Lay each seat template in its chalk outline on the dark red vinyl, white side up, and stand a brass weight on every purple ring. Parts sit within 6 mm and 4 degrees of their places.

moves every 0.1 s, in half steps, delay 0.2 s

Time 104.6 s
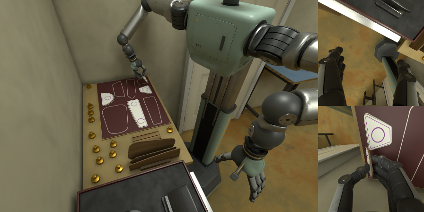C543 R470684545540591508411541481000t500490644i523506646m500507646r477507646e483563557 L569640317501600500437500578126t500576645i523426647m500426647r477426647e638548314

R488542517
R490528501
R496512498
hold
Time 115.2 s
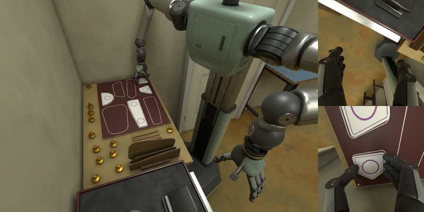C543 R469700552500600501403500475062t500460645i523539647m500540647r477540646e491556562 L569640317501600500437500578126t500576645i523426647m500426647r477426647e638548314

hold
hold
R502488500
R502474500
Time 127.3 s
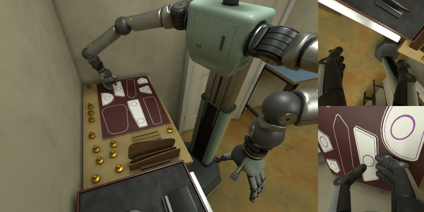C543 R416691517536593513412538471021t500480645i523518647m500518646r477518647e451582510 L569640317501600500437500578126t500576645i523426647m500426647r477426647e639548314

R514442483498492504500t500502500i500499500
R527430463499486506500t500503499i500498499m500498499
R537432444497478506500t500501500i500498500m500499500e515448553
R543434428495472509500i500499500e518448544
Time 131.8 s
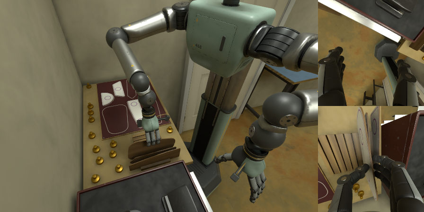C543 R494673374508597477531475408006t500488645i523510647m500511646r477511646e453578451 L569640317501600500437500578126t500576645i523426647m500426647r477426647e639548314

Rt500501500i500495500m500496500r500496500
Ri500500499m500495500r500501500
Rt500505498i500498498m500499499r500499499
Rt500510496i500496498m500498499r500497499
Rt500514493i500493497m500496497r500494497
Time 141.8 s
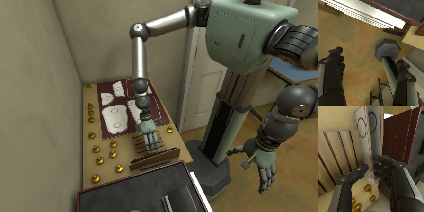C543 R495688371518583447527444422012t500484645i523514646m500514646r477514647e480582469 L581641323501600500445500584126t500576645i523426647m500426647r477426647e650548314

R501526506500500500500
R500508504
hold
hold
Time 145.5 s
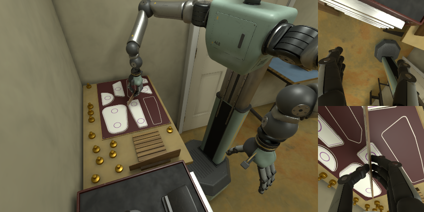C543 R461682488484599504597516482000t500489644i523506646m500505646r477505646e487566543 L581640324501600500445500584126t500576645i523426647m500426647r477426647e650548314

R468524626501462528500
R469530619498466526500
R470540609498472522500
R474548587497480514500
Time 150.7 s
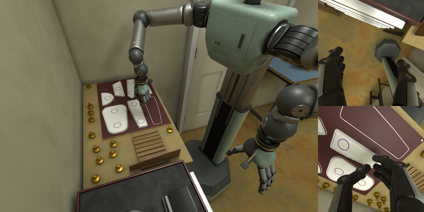C543 R478678448500600502581502441001t500492642i523511645m500511645r477511645e476576513 L581640324501600500445500584126t500576645i523426647m500426647r477426647e650548314

R535498386487532487500
R535498386487532489500
R533498386487530489500t500498501
R533498386487530491500
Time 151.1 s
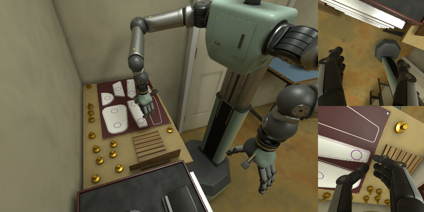C543 R486678422508599492563489423011t500485644i523514646m500514646r477513646e475581496 L581640324501600500445500584126t500576645i523426647m500426647r477426647e650548314

R535500386485530493500
R535502386485528493500e517522426
R534504388487524493500e521516422
R534506388487522495500
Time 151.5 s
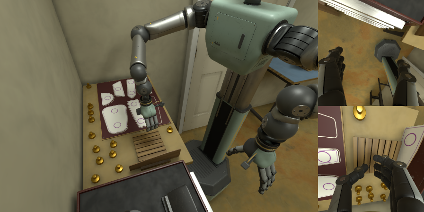C543 R493678396511598481544478413012t500484645i523514646m500514646r477514646e478586480 L581640324501600500445500584126t500576645i523426647m500426647r477426647e650548314

R536510388490518497500
R532514396492512499500
R523526427496506500500
R512536461
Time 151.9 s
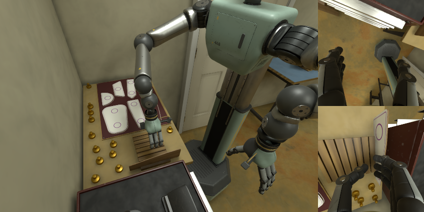C543 R500681371511596473531471409012t500484645i523514646m500514646r477514646e485591461 L581640324501600500445500584126t500576645i523426647m500426647r477426647e650548314

R505542487
R502540500
R498524504
R500506504498500500500
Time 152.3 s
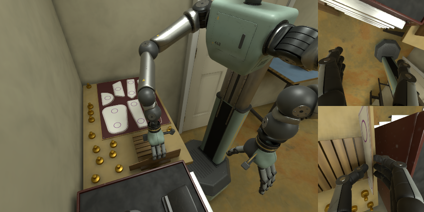C543 R502690365510596473530471409012t500484645i523514646m500514646r477514646e491595455 L581640324501600500445500584126t500576645i523426647m500426647r477426647e650548314

hold
hold
hold
Rt500502500i500499500m500499500r500499500
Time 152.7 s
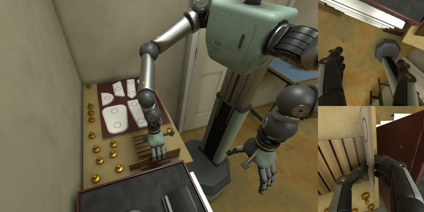C543 R502691365510595472530470409012t500484645i523514646m500514646r477514646e491596456 L581640324501600500445500584126t500576645i523426647m500426647r477426647e650548314

Rt500505500i500496500m500496500r500496500
hold
Rt500505500i500496500m500496500r500496500
Rt500505500i500496500m500496500r500495500
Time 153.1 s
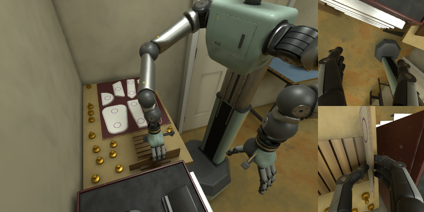C543 R502691365510595472530470409006t500488645i523511646m500511646r477511646e491596456 L581640324501600500445500584126t500576645i523426647m500426647r477426647e650548314

Rt500505500i500496500m500496500
Rt500500499i500496500m500495500r500501500
Rt500503498i500499499m500499499r500498499
Rt500508496i500497498m500497498r500495498
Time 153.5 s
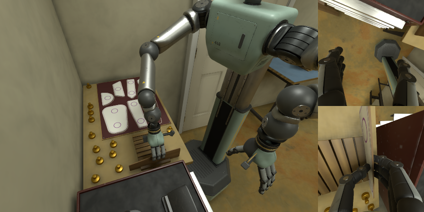C543 R502691365510595472530470409001t500490646i523508647m500508647r477509647e491596456 L581640324501600500445500584126t500576645i523426647m500426647r477426647e650548314

Rt500514494i500496497m500496497r500493497
R500494502i500495498m500495498
R500470502
R501444508i500494498m500494498
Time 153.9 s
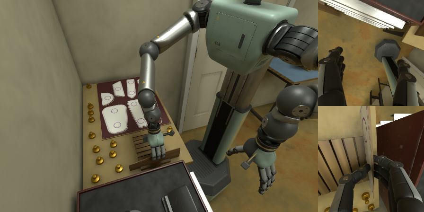C543 R502691365510596472530470409000t500492645i523508646m500508646r477508646e491595456 L581640324501600500445500584126t500576645i523426647m500426647r477426647e650548314

R498436542502496500500e469468533
R494444581504490502500e457464558
R490460607511476505500
R489474620517462508500
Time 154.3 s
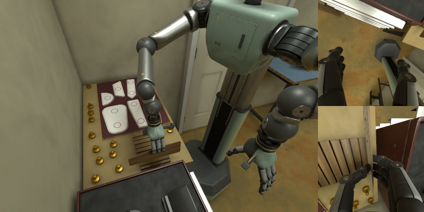C543 R501679373510596474534472410000t500492645i523508646m500508646r477508646e484589464 L581641323501600500445500584126t500576645i523426647m500426647r477426647e650548314

R491484621521450512500
R493492619523444514500e481460532
R493496621522440518500e480444526
R492498623520438522500e482436522
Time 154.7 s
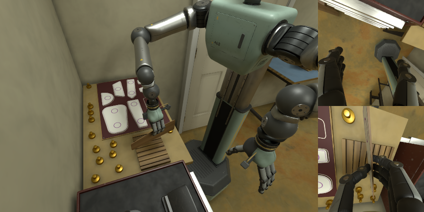C543 R499675399508599490564487424000t500492645i523508646m500508646r477508646e478582474 L581640324501600500445500584126t500576645i523426647m500426647r477426647e650548314

R492502625518438524500e486444523
R492506625517436527500e489462531
R494510623513436529500e492482541
R496514623509438529500e495494551
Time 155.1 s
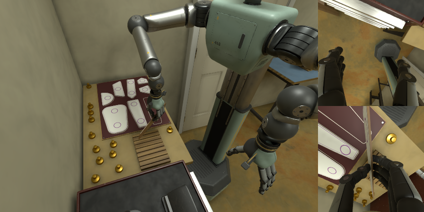C543 R497675425491600504592510462000t500492645i523508646m500508646r477508646e475570482 L581640324501600500445500584126t500576645i523426647m500426647r477426647e650548314

R493520621505438530500e499510570
R495524617503440530500e500528600
R497524593500456522500e506528602
R498524568497470514500e513518597
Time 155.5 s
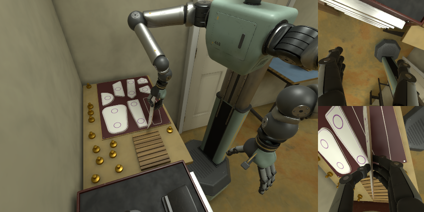C543 R495679451469595499595531508000t500492645i523508646m500508646r477508646e474572498 L581640324501600500445500584126t500576645i523426647m500426647r477426647e650548314

R499524554497476510500e517508599
R499524550497478510500e526502606
R498534542499484508500e533514597
R499548534499490506500e534526581
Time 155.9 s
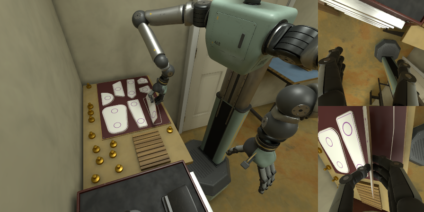C543 R494685464462592490588540526000t500492645i523508646m500508646r477508646e478574520 L581640324501600500445500584126t500576645i523426647m500426647r477426647e650548314

R504548524e529530551
R511538513e519528526
R512522503e511522511
hold
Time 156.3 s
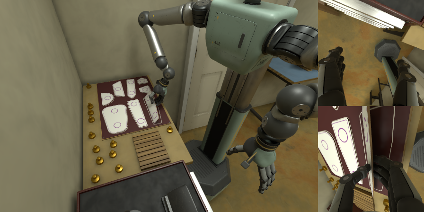C543 R495695470460591488586542530000t500492645i523508646m500508646r477508646e484581532 L581640324501600500445500584126t500576645i523426647m500426647r477426647e650548314

hold
hold
R508506503t500510496
R514510503t500504498i500497499m500497499r500497499e504512502
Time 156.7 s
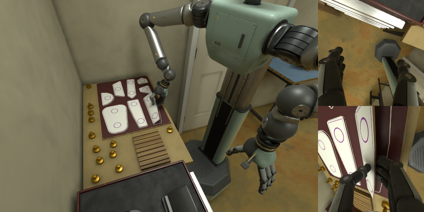C543 R496696470460591488586542530000t500492644i523509647m500509647r477509647e484582532 L581640324501600500445500584126t500576645i523426647m500426647r477426647e650548314

R514512503t500499500i500501500m500500499r500500499e508518503
R512514503500502500500m500500499r500500499e506518503
R508512503t500499500m500500499r500500499e506516501
R506510501t500499500i500500499m500500499r500500499e506512503
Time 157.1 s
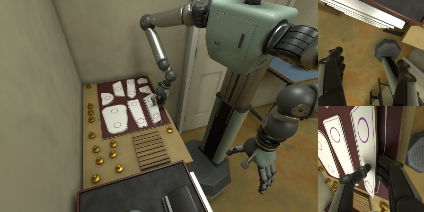C543 R498698470459591488586542529002t500491644i523511647m500511647r477511647e486585533 L581640324501600500445500584126t500576645i523426647m500426647r477426647e650548314

R502508502t500498500i500501499m500501499r500500499e507510505
R498506502t500493501i500504499m500504500r500504500e507508505
R496502500t500488501i500507499m500506499r500507499e507506509
R494498501t500488501i500507499m500506499e507502513
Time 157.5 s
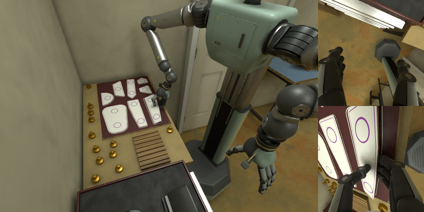C543 R499700470459591488586542529007t500489644i523514647m500514647r477514647e487587534 L581640324501600500445500584126t500576645i523426647m500426647r477426647e650548314

Rt500493501i500504500m500503500r500503500e507502511
R498498502t500499500i500500501r500500501
R506498503m500499500r500499500
R513498505i500498500
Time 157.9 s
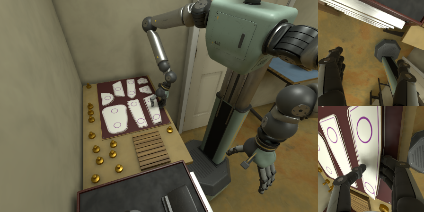C543 R498700470460591488586542529022t500479645i523519647m500519647r477519647e488588536 L581640324501600500445500584126t500576645i523426647m500426647r477426647e650548314

R521498506m500499500e507508509
R523498508e511510513
R521490508e511506515
R515476507e507494515
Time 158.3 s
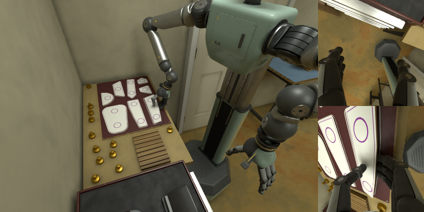C543 R501700471460591488586542529020t500480645i523518647m500518647r477518646e490589537 L581640324501600500445500584126t500576645i523426647m500426647r477426647e650548314

R511458505e508484525
R504444502
R492444497
R475446492
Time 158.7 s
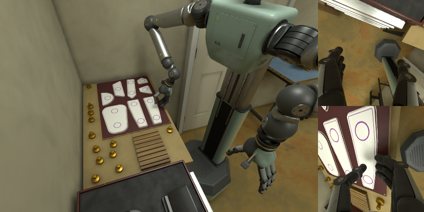C543 R503692471460591488586542529020t500480645i523518647m500518647r477518646e492586542 L581640324501600500445500584126t500576645i523426647m500426647r477426647e650548314

R467450493
R469456495
R482476498
hold
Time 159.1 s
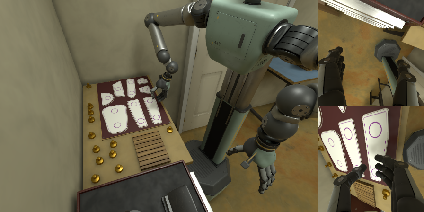C543 R497681469460591488586542529020t500480645i523518647m500518647r477518646e491584542 L581640324501600500445500584126t500576645i523426647m500426647r477426647e649548314

hold
R502500504
hold
B500499502
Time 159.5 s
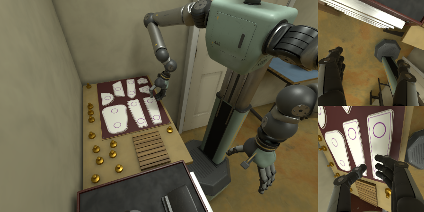C543 R496680469460591488586542529020t500480645i523518647m500518647r477518646e490584542 L581640324501600500445500584126t500576645i523426647m500426647r477426647e650548314

B503496511
B508491525
B514485541
B518480553
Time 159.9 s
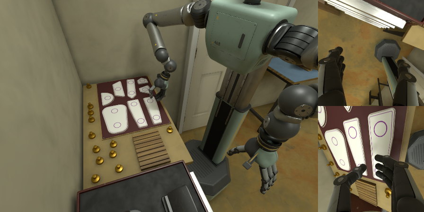C543 R494680466460591487585542532020t500480645i523518647m500518647r477518646e485584538 L584640324501600500442500582126t500576645i523426647m500426647r477426647e652548316

B521476563
B523474568
B524474570
B524475570
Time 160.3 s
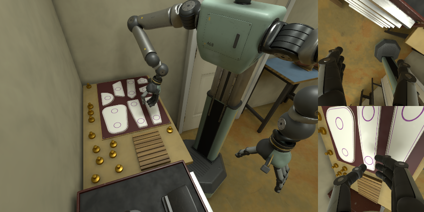C543 R481680448463591480578542547020t500480645i523518647m500518647r477518646e460584517 L594640324501600501428500570126t500576645i523426647m500426647r477426647e664548329

B522477564
B518480554
B513485541
B508490526
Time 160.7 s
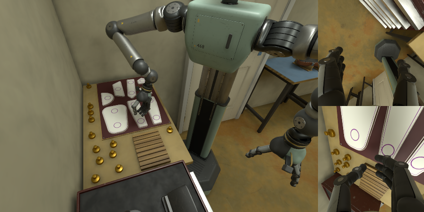C543 R471680427468591474568542561020t500480645i523518647m500518647r477518646e437584491 L606640327501600501416500555126t500576645i523426647m500426647r477426647e673548345

B504496511
hold
hold
hold
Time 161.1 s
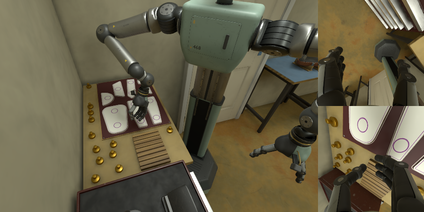C543 R469680421469591472565542564020t500480645i523518647m500518647r477518646e432584483 L609640328501600500414500551126t500576645i523426647m500426647r477426647e676548349

hold
hold
hold
hold
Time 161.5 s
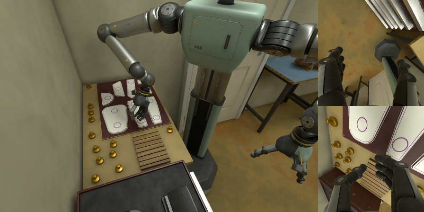C543 R470680421469591472565542564020t500480645i523518647m500518647r477518646e432584483 L609640328501600501414500551126t500576645i523426647m500426647r477426647e675548349

hold
hold
R488486483502504496500t500497500i500504500m500504500r500504500
R472476460503508490500t500496500i500505500m500505500r500505500
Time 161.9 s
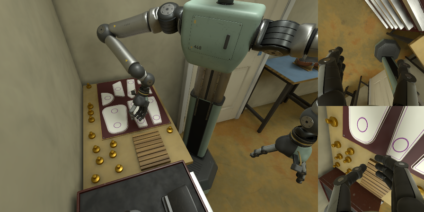C543 R470680421469591472565542564020t500480645i523518647m500518647r477518646e432584483 L609640328501600501414500551126t500576645i523426647m500426647r477426647e675548349

R451478432508516479500m500504500
R438486414511524467500
R430494402510528461500
R433506404508528459500
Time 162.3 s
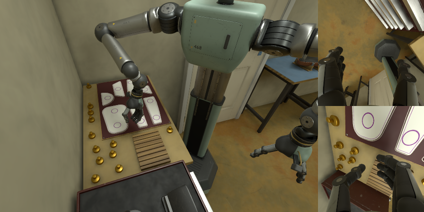C543 R460676408480596480577528557028t500477645i523522647m500522647r477522646e431580477 L609640328501600501414500551126t500576645i523426647m500426647r477426647e675548349

R435520404504526459500e502506442
R437532412501524464500e506512435
R444548423499520472500
R456564440500516480500
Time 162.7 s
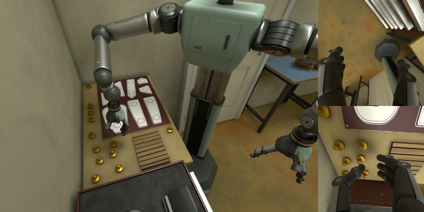C543 R446680387506599485592500540029t500476645i523523647m500523647r477523646e431581465 L609640328501600501414500551126t500576645i523426647m500426647r477426647e675548349

R475562468499508488500
R489548491
R498526502
hold
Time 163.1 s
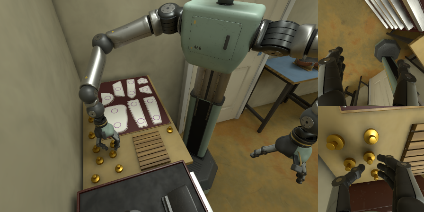C543 R440693378516598485594490533029t500476645i523523647m500523647r477523646e434588456 L609640327501600501414500551126t500576645i523426647m500426647r477426647e676548349

R500498504
hold
R500502502t500502500i500498500m500498500r500499500
R500514500t500505500i500495500m500495500r500496500
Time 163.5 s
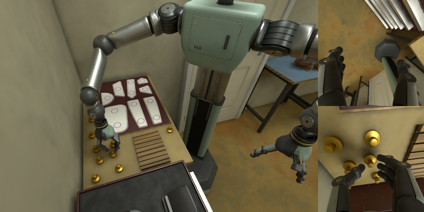C543 R440694379515598484594491534029t500476645i523523647m500523647r477523646e434588456 L609640328501600501414500551126t500576645i523426647m500426647r477426647e676548349

R498526502500502502500i500495500m500495500
R498526504t500505500i500495500m500495500r500496500
R500516502t500505500i500495500m500495500r500496500
R502506500t500505500i500495500m500495500r500496500
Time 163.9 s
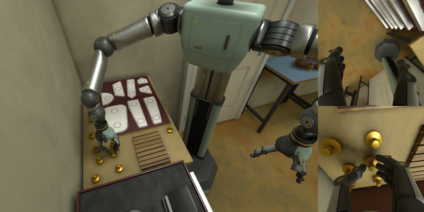C543 R440698379514598485594491533019t500481645i523518647m500518647r477519646e435590454 L609640328501600501414500551126t500576645i523426647m500426647r477426647e676548349

Rt500505500i500495500m500495500r500496500
Rt500505500i500495500m500498500r500496500
Rt500505500i500495500m500500499r500496500
Rt500505500i500494500m500501500r500496500
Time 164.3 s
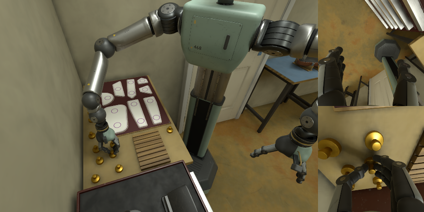C543 R440699378514598484594492533010t500486645i523512647m500513647r477514646e436591454 L609640328501600501414500551126t500576645i523426647m500426647r477426647e676548349

Rt500499500i500494500r500495500
R500498504r500495500
Rr500495500
Rt500499500r500495500
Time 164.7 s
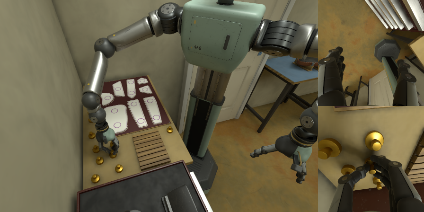C543 R440699379514598484594492533010t500487645i523506647m500515647r477510647e436591454 L609640328501600501414500551126t500576645i523426647m500426647r477426647e676548349

Rt500504499i500498499m500498499r500499499
Rt500509496i500496498m500495498r500497498
Rt500510496i500495498m500495498r500497498
Rt500509496m500495498r500496498
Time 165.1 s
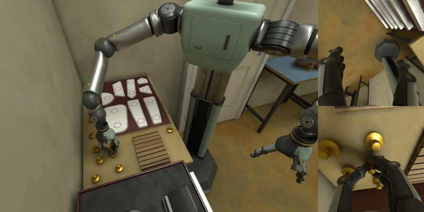C543 R440699379514598484594492533007t500488645i523503646m500513646r477508646e436591454 L609640328501600501414500551126t500576645i523426647m500426647r477426647e676548349

Rt500509496i500497499m500494498r500495498
R502494502t500510495i500497498m500493497r500494497
R500492502
R500482500i500498499m500492497r500493497
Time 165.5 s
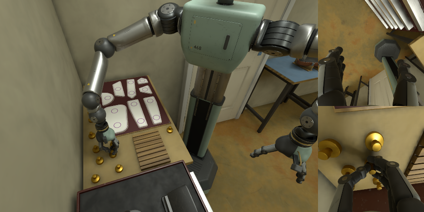C543 R440699379514598484594492533005t500491644i523499644m500513646r477507646e436591454 L609640328501600501414500551126t500576645i523426647m500426647r477426647e676548349

R501470506t500509496r500494498
R507450527500498500500
R513436557500494500500t500510496
R521440590500488500500t500512495i500499500m500491497r500492497
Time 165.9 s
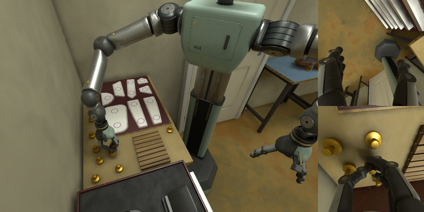C543 R441693381514598485594492533004t500491643i523497643m500513646r477507646e434588458 L609640328501600501414500551126t500576645i523426647m500426647r477426647e676548349

R525458616502484500500t500513493i500498499m500490496r500491496
R528472628502482500500t500514493m500489496
R530478628502480500500i500498499r500490496
R530484628502478498500m500488496
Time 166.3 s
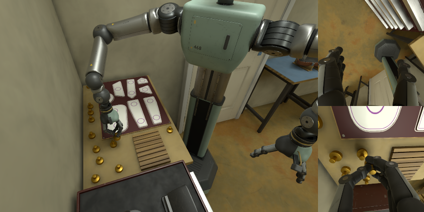C543 R446684403515598487590492543003t500492643i523496643m500513646r477506646e431580479 L609640328501600501414500551126t500576645i523426647m500426647r477426647e676548349

R530488626502478498500
R530490628502478500500
R530492628502478500500
R530494630502478500500
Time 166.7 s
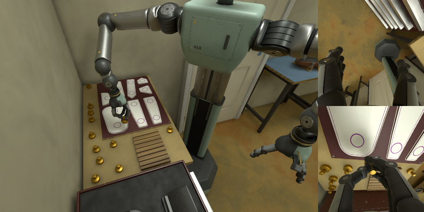C543 R452681431517598491582491557002t500492643i523495642m500512646r477506646e434571501 L609640328501600501414500551126t500576645i523426647m500426647r477426647e675548349

R530496630500478500500
R530498628500478500500
R530500626502478500500e543450568
R530502626502478502500
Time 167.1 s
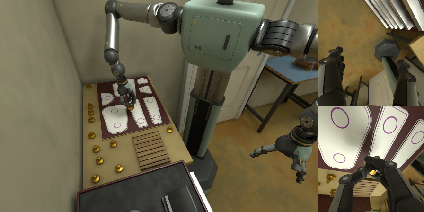C543 R458680459518598494571491570002t500492643i523495642m500512646r477506646e441559518 L609640328501600501414500551126t500576645i523426647m500426647r477426647e675548349

R530504626500478502500
R530506630502478500500
R532508630502478500500
R530514628500480502500e535464525
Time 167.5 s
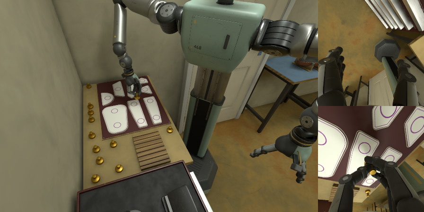C543 R465681487518598499558490581002t500492643i523495642m500512646r477506646e451548530 L609640328501600501414500551126t500576645i523426647m500426647r477426647e675548349

R528520626500480502500e526476518
R527528618500482502500e511490507
R526536608500486500500t500512494m500488495r500490495e496508498
R517542571500492500500e476526484
